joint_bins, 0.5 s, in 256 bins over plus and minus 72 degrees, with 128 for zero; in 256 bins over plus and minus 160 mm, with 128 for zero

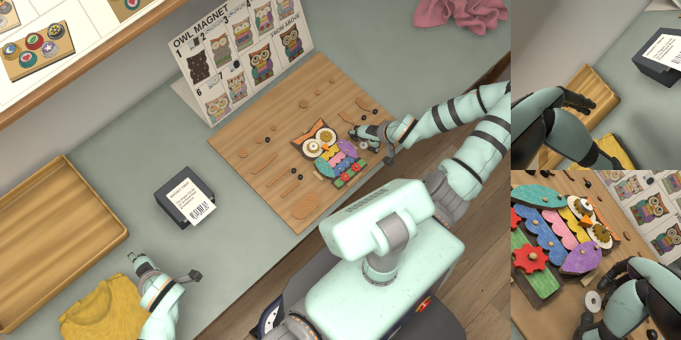R joints 34 111 -66 142 30 -37 90, 336 -348 7, -6 -1 -100, 98 18 -6, 21, tips 14 16 91, 14 63 91, 5 37 62. L joints -7 96 31 137 99 -83 76, 400 334 191, -1 0 -100, -100 0 1, 81, tips 13 10 103, 18 -89 104, 3 -90 105. Torso joints 192. Base. Camera 76 344 1431, 27 -27 -93, -67 -74 2

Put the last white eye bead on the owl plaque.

128 128 128 128 127 128 128 45 128 132 128 128 125 128 128 128 128 128 128 128 128 128 128 128 255 128 128 128 128 128 128 128 128 128 128 128 128 128
